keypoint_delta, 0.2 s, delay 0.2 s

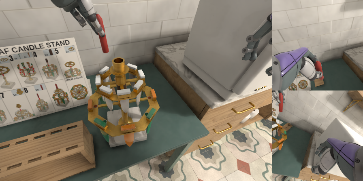R 269 143 231, 0 100 0, -10 0 99, 41, tips 15 19 124, 23 75 125, 7 75 126, -10 40 66. L -107 131 382, 38 91 19, 43 1 -90, 13, tips 15 -31 124, 24 -60 126, 6 -59 125, -10 -42 56. Base. Camera 1217, 0 71 70, 100 0 0

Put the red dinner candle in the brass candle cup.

R500500500t500499500i500500500m500500500r500500500 L528440448498501479521501459t503481494i498511496m500508496r500500501 B500500500
